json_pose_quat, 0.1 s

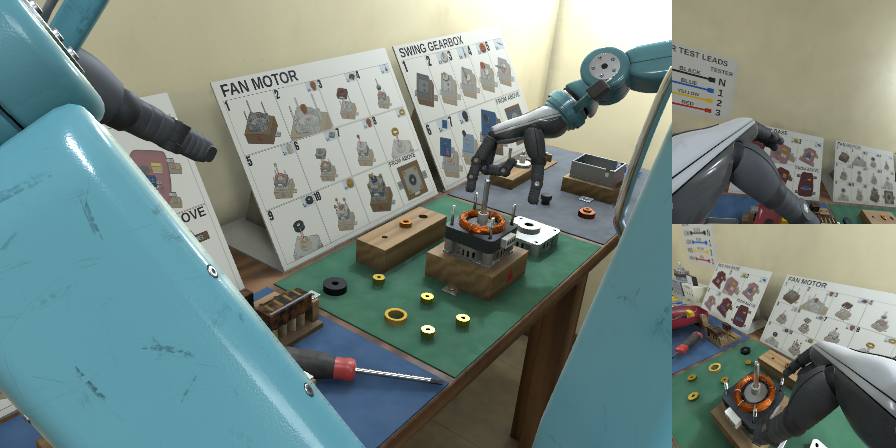R 430 -275 127, -16 51 -85, 96 30 0, 54, tips 15 -1 125, 15 91 126, 6 44 74. L 357 351 372, 32 -80 -50, -95 -30 -13, 96, tips 15 12 123, 21 -106 124, 4 -106 125. Base. Camera 6 528 484, 62 -65 -43, -72 -69 2
{"right": {"position": [0.430, -0.275, 0.127], "rotation": [0.221, -0.571, -0.774, -0.163], "gripper": 0.054, "thumb": [0.015, -0.001, 0.125], "index": [0.015, 0.091, 0.126], "middle": [0.006, 0.044, 0.074]}, "left": {"position": [0.357, 0.351, 0.372], "rotation": [0.249, 0.680, -0.537, 0.433], "gripper": 0.096, "thumb": [0.015, 0.012, 0.123], "index": [0.021, -0.106, 0.124], "middle": [0.004, -0.106, 0.125]}, "base": [0.000, 0.000, 0.000]}

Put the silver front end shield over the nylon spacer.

{"right": {"position": [0.427, -0.333, 0.117], "rotation": [0.183, -0.627, -0.742, -0.151], "gripper": 0.043, "thumb": [0.015, 0.008, 0.117], "index": [0.015, 0.084, 0.116]}}
